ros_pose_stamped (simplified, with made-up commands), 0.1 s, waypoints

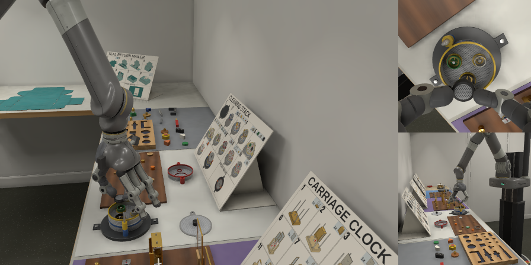R 438 -155 101, 1 1 -100, 51 -86 -1, 24, tips 0 -26 158, 30 98 175, 0 21 160, -30 98 176. Base. Camera 188 -901 613, 52 76 -38, 83 -56 2
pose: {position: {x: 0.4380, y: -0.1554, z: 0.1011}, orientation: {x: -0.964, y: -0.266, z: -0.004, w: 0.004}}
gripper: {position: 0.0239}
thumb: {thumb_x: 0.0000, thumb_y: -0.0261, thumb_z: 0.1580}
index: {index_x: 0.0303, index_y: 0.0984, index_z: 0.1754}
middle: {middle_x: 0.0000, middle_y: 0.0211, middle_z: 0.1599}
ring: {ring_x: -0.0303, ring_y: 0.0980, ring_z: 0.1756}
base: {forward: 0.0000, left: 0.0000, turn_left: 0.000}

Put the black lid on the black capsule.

pose: {position: {x: 0.4312, y: -0.1678, z: 0.0711}, orientation: {x: -0.964, y: -0.267, z: -0.002, w: 0.001}}
gripper: {position: 0.0093}
thumb: {thumb_x: 0.0000, thumb_y: -0.0223, thumb_z: 0.1567}
index: {index_x: 0.0303, index_y: 0.0983, index_z: 0.1755}
middle: {middle_x: 0.0000, middle_y: 0.0161, middle_z: 0.1575}
ring: {ring_x: -0.0303, ring_y: 0.0979, ring_z: 0.1757}
base: {forward: 0.0003, left: 0.0000, turn_left: 0.001}
